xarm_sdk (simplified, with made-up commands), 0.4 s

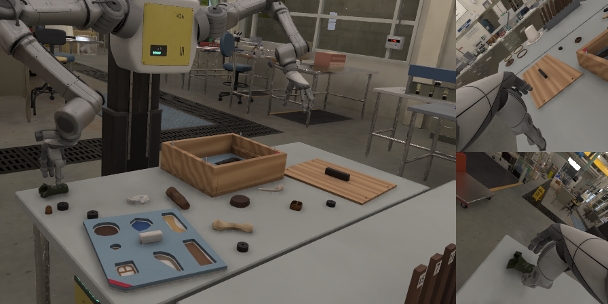R 327 -505 55, -3 0 -100, -100 1 3, 54, tips 13 16 134, 26 86 136, 7 86 135, -11 43 71. L 378 483 214, 0 0 -100, -100 0 0, 104, tips 9 10 133, 25 -112 135, 6 -113 135, -11 -113 131. Base. Camera 1464 -913 529, -69 66 -30, 66 74 10
right.set_servo_cartesian([327.4, -505.1, 54.5, 178.3, -0.2, -90.8])
right.set_gripper_position(445)
right.move_thumb(12.9, 15.8, 133.9)
right.move_index(25.9, 86.3, 135.7)
right.move_middle(7.0, 86.4, 135.3)
right.move_ring(-10.6, 43.2, 71.3)
left.set_servo_cartesian([377.8, 482.7, 214.0, -179.9, -0.1, -90.1])
left.set_gripper_position(850)
left.move_thumb(8.8, 9.9, 133.1)
left.move_index(24.9, -112.5, 134.8)
left.move_middle(6.5, -112.6, 135.3)
left.move_ring(-11.4, -113.3, 131.3)
base.move(0.0, 0.0, 0.0)

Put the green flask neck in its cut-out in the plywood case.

right.set_servo_cartesian([328.2, -504.2, 24.2, 178.7, 0.2, -90.8])
right.set_gripper_position(448)
right.move_thumb(13.3, 15.5, 134.0)
right.move_index(25.9, 86.5, 135.8)
right.move_middle(6.9, 86.5, 135.3)
right.move_ring(-10.6, 43.2, 71.4)
left.set_servo_cartesian([377.9, 482.7, 214.0, -179.9, -0.1, -90.1])
base.move(0.1, 0.1, 0.0)
